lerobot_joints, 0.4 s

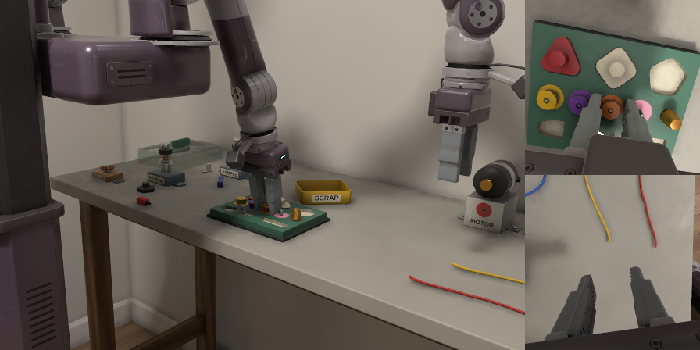R joints 56 58 -11 108 0 26 -145, 296 -543 159, 0 0 -100, -100 2 0, 40. L joints -67 62 24 75 -38 19 102, 272 -207 33, 21 0 -98, -2 -100 0, 27. Torso joints 819. Base. Camera -479 -793 356, 75 60 -27, 63 -78 2
{"right_j1.pos": 56.1, "right_j2.pos": 57.6, "right_j3.pos": -11.2, "right_j4.pos": 107.6, "right_j5.pos": -0.2, "right_j6.pos": 25.9, "right_j7.pos": -144.8, "right_grip.pos": 43, "left_j1.pos": -67.5, "left_j2.pos": 61.9, "left_j3.pos": 23.7, "left_j4.pos": 74.6, "left_j5.pos": -37.9, "left_j6.pos": 18.6, "left_j7.pos": 102.3, "left_grip.pos": 29, "t1.pos": 818.9, "forward.pos": 0.0, "left.pos": 0.0, "turn_left.pos": 0.0}

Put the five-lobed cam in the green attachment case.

{"right_j1.pos": 56.1, "right_j2.pos": 57.6, "right_j3.pos": -11.2, "right_j4.pos": 107.6, "right_j5.pos": -0.2, "right_j6.pos": 25.9, "right_j7.pos": -144.7, "right_grip.pos": 43, "left_j1.pos": -67.1, "left_j2.pos": 58.3, "left_j3.pos": 23.2, "left_j4.pos": 78.3, "left_j5.pos": -35.2, "left_j6.pos": 18.5, "left_j7.pos": 99.3, "left_grip.pos": 29, "t1.pos": 819.0, "forward.pos": -0.2, "left.pos": -0.1, "turn_left.pos": 0.0}
